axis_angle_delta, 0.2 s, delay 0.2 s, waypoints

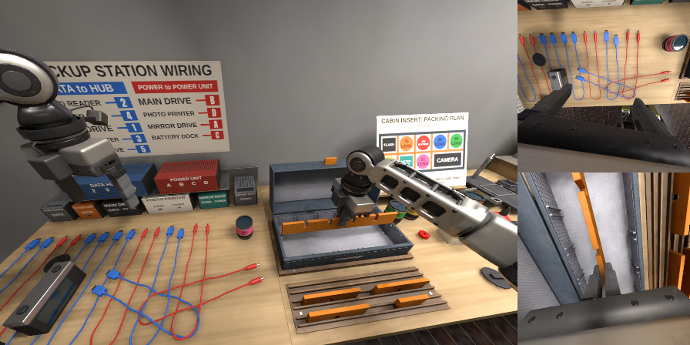R 505 -179 96, 0 0 -100, -96 -27 0, 7. L 330 351 273, 0 0 -100, 0 -100 0, 110. Base. Head 9 34. Camera 127 13 506, 82 12 -57, 15 -99 0

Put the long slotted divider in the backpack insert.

right position: 0.0 0.1 -0.5; rotation: 0.19 0.25 0.95 0.6; gripper: 0.0
base: 0.0 0.0 0.0
head: -0.1 -0.1
